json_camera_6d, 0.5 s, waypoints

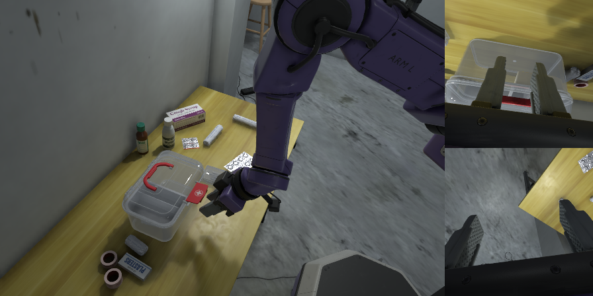R 391 -292 746, -11 73 68, -93 17 -32, 94. L -30 136 741, -59 43 68, -37 61 -70, 33. Camera 696, 11 -72 -68
{"right": {"position": [0.391, -0.292, 0.746], "rotation": [0.346, 0.668, -0.658, -0.932, 0.166, -0.322], "gripper": 0.094}, "left": {"position": [-0.030, 0.136, 0.741], "rotation": [0.718, 0.668, 0.195, -0.373, 0.605, -0.703], "gripper": 0.033}}

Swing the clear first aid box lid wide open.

{"right": {"position": [0.390, -0.292, 0.747], "rotation": [0.346, 0.668, -0.658, -0.932, 0.166, -0.322], "gripper": 0.094}, "left": {"position": [-0.035, 0.135, 0.743], "rotation": [0.640, 0.716, 0.278, -0.374, 0.606, -0.702], "gripper": 0.032}}
